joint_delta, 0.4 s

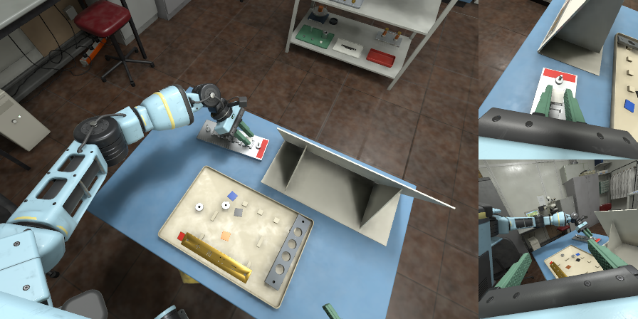R joints 66 42 -34 125 111 -46 142, 422 -40 289, 2 100 -7, 100 -2 -4, 110. L joints 92 56 -67 55 -62 60 -71, 648 444 57, 40 -54 -74, -80 -60 0, 24. Torso joints 349. Base. Camera 364 67 783, 26 39 -88, 84 -54 1

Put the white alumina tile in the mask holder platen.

L489485503476505499477477
